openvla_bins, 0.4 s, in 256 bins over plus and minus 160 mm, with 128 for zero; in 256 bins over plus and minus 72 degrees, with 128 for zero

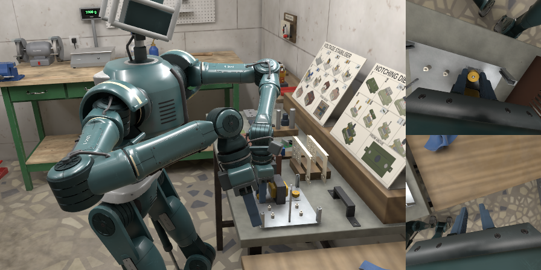R 108 170 808, 32 93 17, -1 18 -98, 27. L 181 190 1212, 5 92 38, -15 -37 92, 27. Base. Camera 1524, -4 -92 -38

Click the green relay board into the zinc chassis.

128 128 128 128 128 128 63 127 108 120 128 128 128 63 128 128 128
